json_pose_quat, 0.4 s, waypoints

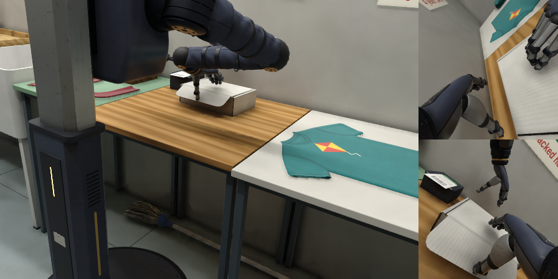R 513 6 83, 37 0 -93, 93 -1 37, 96, tips 16 -9 123, 21 106 124, 4 106 126, -13 107 122, -28 104 102. L 703 47 132, 20 0 -98, -20 98 -4, 96, tips 15 12 123, 21 -106 124, 4 -107 125, -12 -106 122, -28 -103 103. Base. Camera -635 -730 445, 79 48 -39, 54 -84 6
{"right": {"position": [0.513, 0.006, 0.083], "rotation": [0.134, 0.699, 0.690, 0.136], "gripper": 0.096, "thumb": [0.016, -0.009, 0.123], "index": [0.021, 0.106, 0.124], "middle": [0.004, 0.106, 0.126], "ring": [-0.013, 0.107, 0.122], "little": [-0.028, 0.104, 0.102]}, "left": {"position": [0.703, 0.047, 0.132], "rotation": [0.099, -0.100, 0.990, -0.011], "gripper": 0.096, "thumb": [0.015, 0.012, 0.123], "index": [0.021, -0.106, 0.124], "middle": [0.004, -0.107, 0.125], "ring": [-0.012, -0.106, 0.122], "little": [-0.028, -0.103, 0.103]}, "base": [0.000, 0.000, 0.000]}

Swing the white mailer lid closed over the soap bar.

{"right": {"position": [0.483, 0.005, 0.103], "rotation": [0.128, 0.699, 0.692, 0.125], "thumb": [0.015, -0.007, 0.124]}, "left": {"position": [0.700, 0.004, 0.088], "rotation": [0.124, -0.029, 0.992, -0.004], "little": [-0.028, -0.105, 0.103]}}
